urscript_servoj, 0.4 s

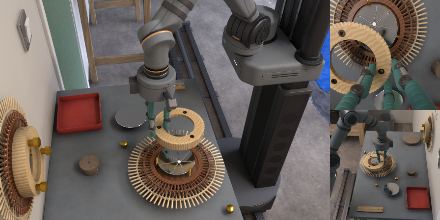R joints -56 26 27 108 -13 51 46, 455 309 141, 1 1 -100, 50 87 2, 38. Torso joints 780. Camera 544 1012 886, -12 -71 -69, -99 16 0
servoj([-0.9807, 0.4578, 0.4723, 1.8853, -0.2283, 0.8939, 0.8072])
rq_move(179)
set_torso([0.780])

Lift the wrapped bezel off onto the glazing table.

servoj([-0.8869, 0.5780, 0.3159, 2.2033, -0.1808, 0.7186, 0.6457])
rq_move(199)
